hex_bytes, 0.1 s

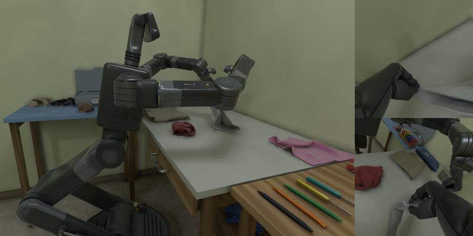R 226 184 1026, -1 100 1, -64 -1 77, 17, tips 14 39 124, 21 55 125, 4 87 126, -12 87 121, -28 90 109. L 227 204 1247, 0 100 0, -84 0 -54, 0, tips 14 -45 123, 21 -49 125, 4 -48 125, -13 -47 122, -28 -49 110. Base. Camera 1139, 1 26 96, 100 -4 0

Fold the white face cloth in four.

7FA80F7D0800800800FAB80080080080080080080080080080080080080080080080480E7CA800800800FFF800800800800800800800800800800800800800800800800800800
